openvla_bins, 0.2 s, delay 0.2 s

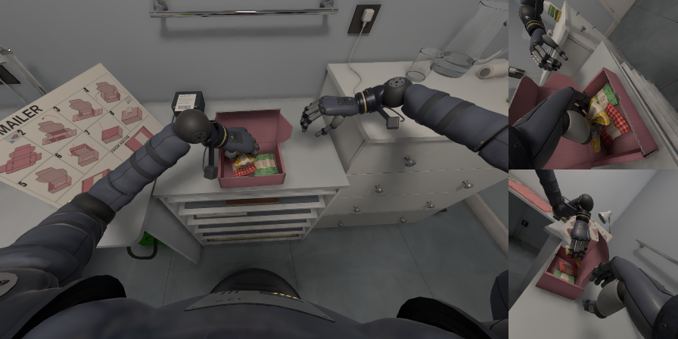R 180 -122 588, -43 49 76, -90 -32 -31, 35, tips 15 22 124, 21 72 126, 4 72 125, -13 72 121, -28 75 109. L -44 -40 601, -9 29 95, -97 18 -15, 30, tips 16 -33 123, 20 -80 126, 4 -76 125, -12 -74 122, -27 -89 109. Base. Camera 1355, 0 -57 -82

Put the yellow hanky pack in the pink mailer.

128 128 128 128 128 128 93 128 128 128 128 128 128 128 128 128 128 128 128 128 128 128 135 135 146 128 128 128 42 128 128 128 128 128 128 128 128 128 128 128 128 128 128 128 128 128 128
